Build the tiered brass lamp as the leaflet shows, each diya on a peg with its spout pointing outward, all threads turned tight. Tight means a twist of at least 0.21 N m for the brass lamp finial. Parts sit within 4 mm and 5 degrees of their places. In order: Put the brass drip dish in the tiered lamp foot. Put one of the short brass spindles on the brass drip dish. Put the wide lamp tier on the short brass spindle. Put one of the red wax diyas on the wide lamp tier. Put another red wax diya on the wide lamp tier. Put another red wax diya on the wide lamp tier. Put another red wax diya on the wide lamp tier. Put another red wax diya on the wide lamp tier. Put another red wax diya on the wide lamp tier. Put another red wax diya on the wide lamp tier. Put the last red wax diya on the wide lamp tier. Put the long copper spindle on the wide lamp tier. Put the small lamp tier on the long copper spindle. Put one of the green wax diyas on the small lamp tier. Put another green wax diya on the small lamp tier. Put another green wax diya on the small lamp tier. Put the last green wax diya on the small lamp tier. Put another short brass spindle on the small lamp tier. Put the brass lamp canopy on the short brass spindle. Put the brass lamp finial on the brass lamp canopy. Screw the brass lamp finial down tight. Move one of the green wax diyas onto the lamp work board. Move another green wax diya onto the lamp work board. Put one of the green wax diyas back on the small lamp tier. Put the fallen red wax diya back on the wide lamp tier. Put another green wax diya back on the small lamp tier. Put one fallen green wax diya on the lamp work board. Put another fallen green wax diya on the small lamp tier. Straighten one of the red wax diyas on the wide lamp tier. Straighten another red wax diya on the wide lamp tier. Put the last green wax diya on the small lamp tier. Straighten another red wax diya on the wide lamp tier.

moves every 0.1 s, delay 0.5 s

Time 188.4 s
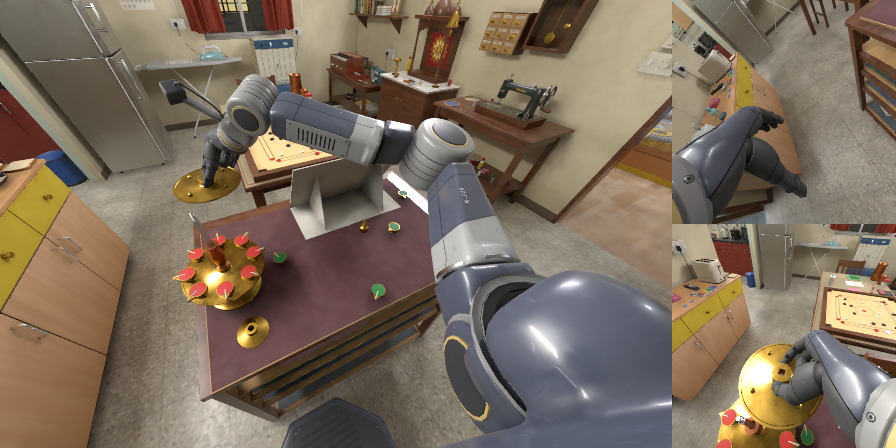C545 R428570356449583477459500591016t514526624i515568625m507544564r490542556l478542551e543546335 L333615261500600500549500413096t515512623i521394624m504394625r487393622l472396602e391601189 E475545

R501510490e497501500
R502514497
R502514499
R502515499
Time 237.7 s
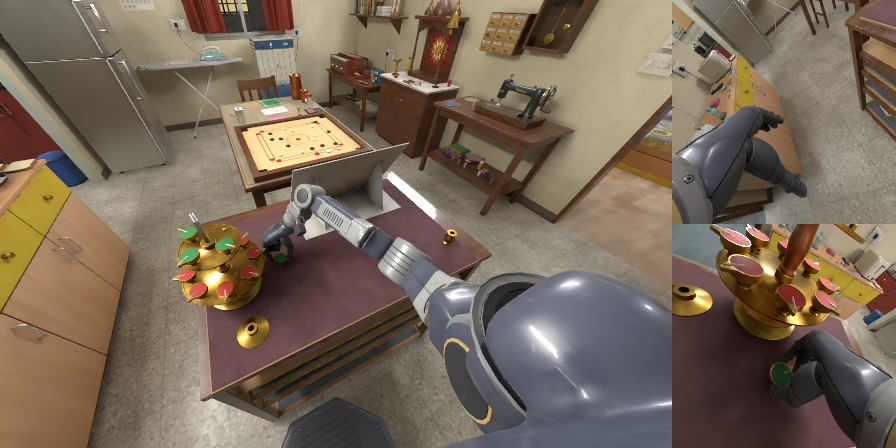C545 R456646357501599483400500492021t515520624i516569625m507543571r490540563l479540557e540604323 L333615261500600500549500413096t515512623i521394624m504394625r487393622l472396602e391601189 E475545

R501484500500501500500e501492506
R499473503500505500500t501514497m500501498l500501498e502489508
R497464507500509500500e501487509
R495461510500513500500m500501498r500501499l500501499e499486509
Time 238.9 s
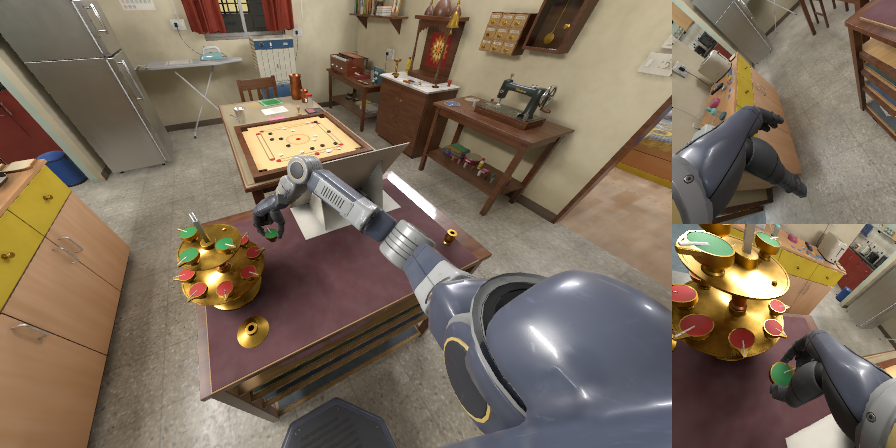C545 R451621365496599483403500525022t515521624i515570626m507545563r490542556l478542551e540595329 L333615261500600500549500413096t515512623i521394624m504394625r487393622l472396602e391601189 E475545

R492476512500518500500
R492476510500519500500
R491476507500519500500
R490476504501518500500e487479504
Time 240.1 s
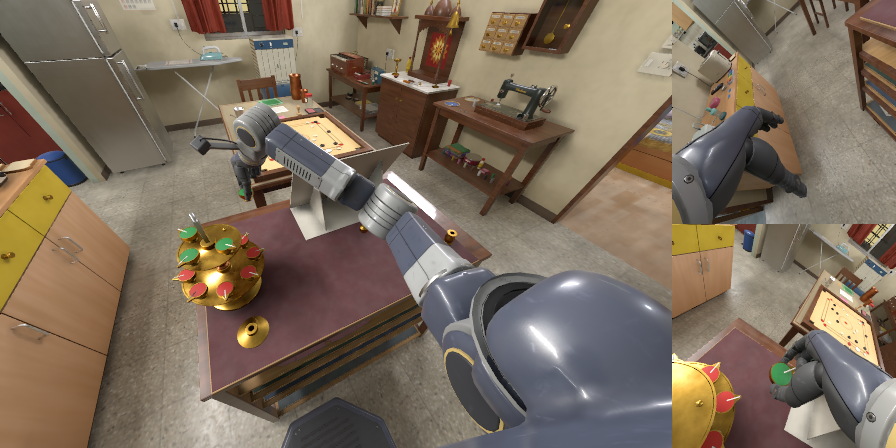C545 R437592374485598491450500587022t515521624i515570626m507545563r489542556l478542551e528576333 L333615261500600500549500413096t515512623i521394624m504394625r487393622l472396602e392601189 E475545

R498512482e496508497
R500509492e498506498
hold
hold
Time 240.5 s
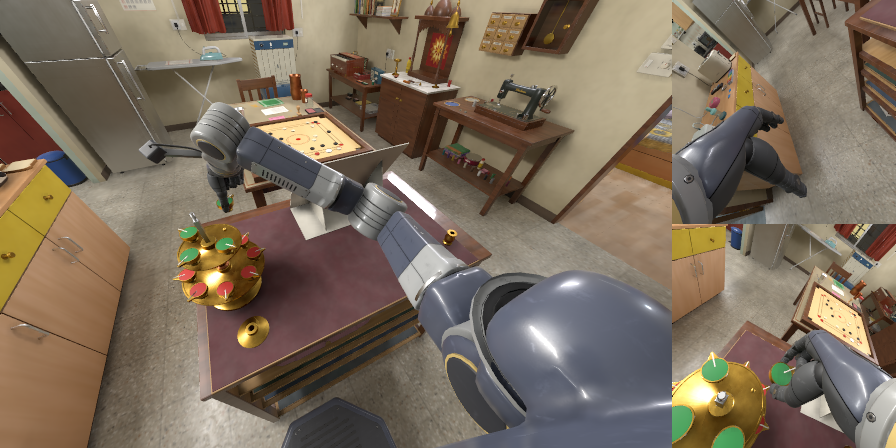C545 R431587352484598493457499590022t515521624i515570626m507545563r489542556l478542551e521574332 L333615261500600500549500413096t515512623i521394624m504394625r487393622l472396602e392601190 E475545

hold
Rt502514497r500501500
hold
R502500500
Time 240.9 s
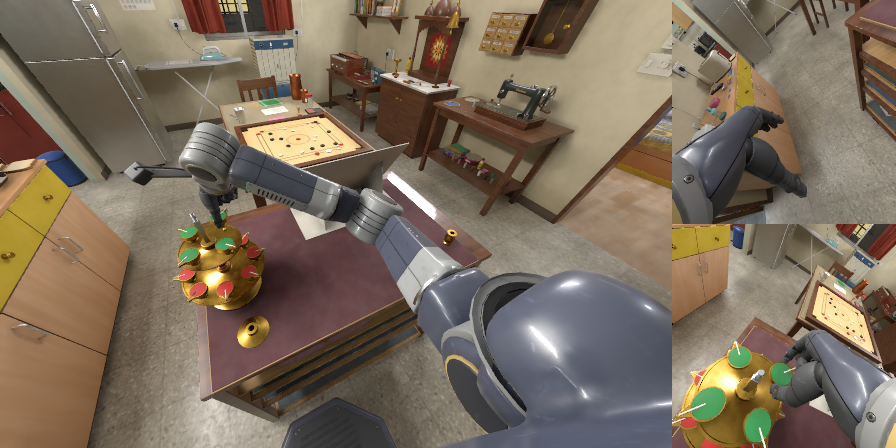C545 R430591348484598493457500590022t515521624i515570626m507545563r489542556l478542551e521577331 L333615261500600500549500413096t515512623i521394624m504394625r487393622l472396602e392601190 E475545

hold
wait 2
R501506500
R500512501
R500513501
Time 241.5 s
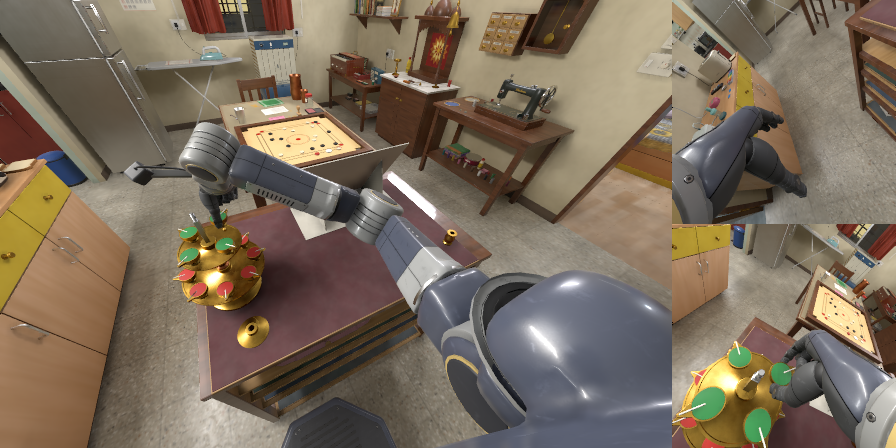C545 R430591348484598493457500590022t516521624i515570626m507545563r490543556l478542551e521577331 L333615261500600500549500413096t515512623i521394624m504394625r487393622l472396602e392601190 E475545

R501511500t501510498i501489498
Rt500503499i500496499
R502501499t500499500i500501500
Rt500498500i500502500
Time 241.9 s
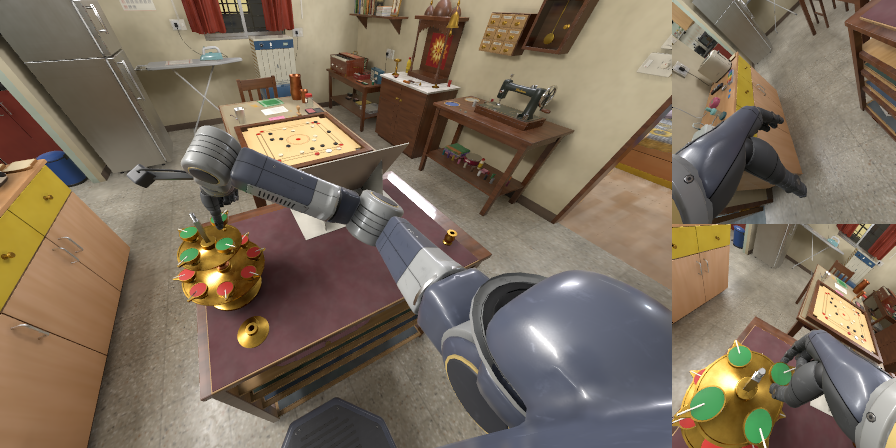C545 R430593348484598492456500590022t516521624i515570626m507545563r490543556l478542551e521578331 L333615261500600500549500413096t515512623i521394624m504394625r487393622l472396602e392601190 E475545

Rt500497500i500503500
Rt500496500i500504500
Rt499494500i500508500m500499505r500498503l501498502
Rt499497500i500506500m500499506r501497504l500499503
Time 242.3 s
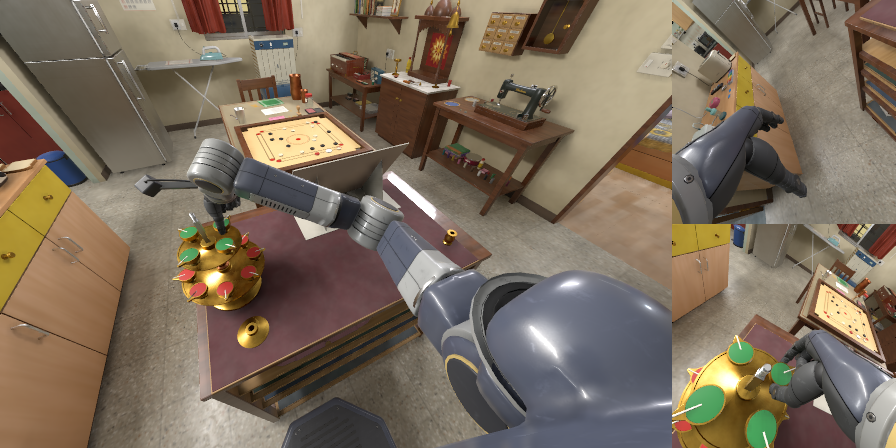C545 R430597348484598493457500590023t516520624i515570626m507545563r490543556l478542551e521581331 L333615261500600500549500413096t515512623i521394624m504394625r487393622l472396602e392601190 E475545

Rm500500506r500498506l501498506
Rm500500506
Rm500499505r500500503l500500503
Rm500499504r500500502l500500502
Rr500500502l500500502
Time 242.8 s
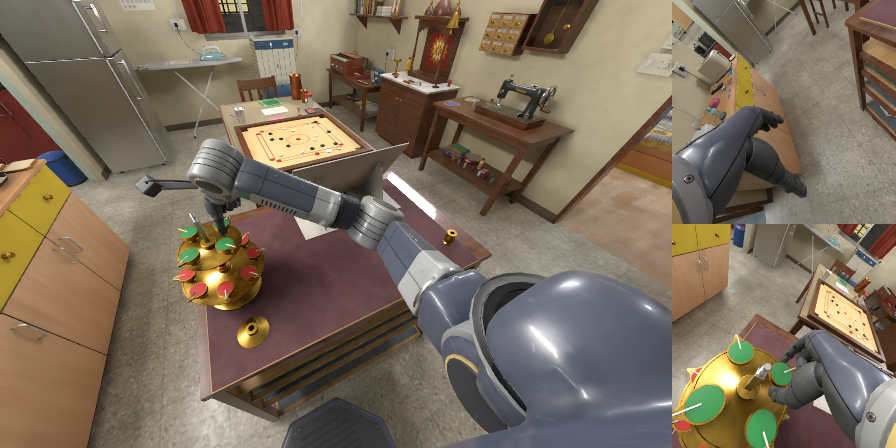C545 R430597348484598493457500590030t516515624i515576626m507545564r490543557l478541552e522581331 L333615261500600500549500413096t515512623i521394624m504394625r487393622l472396602e392601190 E475545

Rr500500502
Rr500500502
R502497500
R506488501r500500501
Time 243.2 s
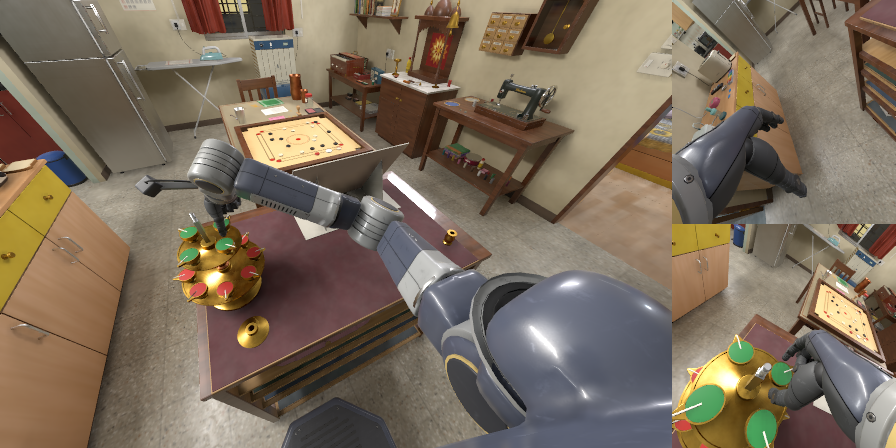C545 R430597348484598493457500590033t515514624i515579626m507544572r490540563l479539557e522581331 L333615261500600500549500413096t515512623i521394624m504394625r487393622l472396602e392601190 E475545

R513479502499501501500t500504500i500496500
R529482504499502502500i500496499e522497507
R545492507499502503500t500503500i500497500
R553502509498503504500t500504500i500496500
R553509510498503504500t500508499i501492499m500500498r500500498l501500498
